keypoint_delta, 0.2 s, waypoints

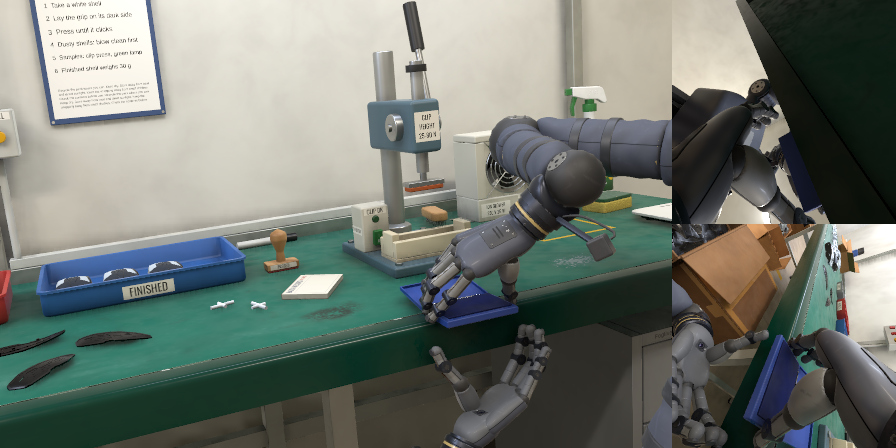R 159 315 916, -19 87 46, -95 -4 -32, 96, tips 15 -16 122, 20 110 123, 4 108 125, -12 102 122, -28 100 105. L 168 356 897, -6 -98 16, -93 0 -36, 96, tips 15 24 116, 21 -118 117, 4 -118 118, -13 -119 114, -29 -115 94. Camera 1076, -2 20 98, 100 9 0

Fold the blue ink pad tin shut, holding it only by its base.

R501501499500500501500500501t500498499i500502499m500503499r500503500l500501500 L500500500t500500499m500500500r500500500l500500500
